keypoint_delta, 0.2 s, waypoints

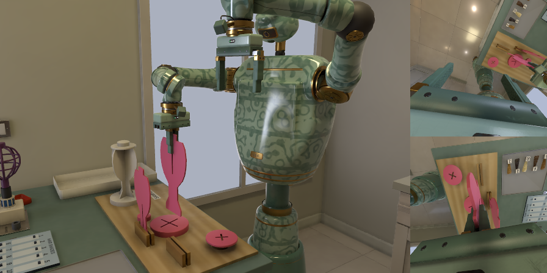R -106 265 1037, 0 100 -1, -78 -1 -62, 5. L 81 51 825, -1 100 -1, -66 0 75, 110. Base. Camera 628, 0 21 98, 100 0 0

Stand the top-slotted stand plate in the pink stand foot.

R478528592494499501505500503 L500500500500501502500501502 B500500500
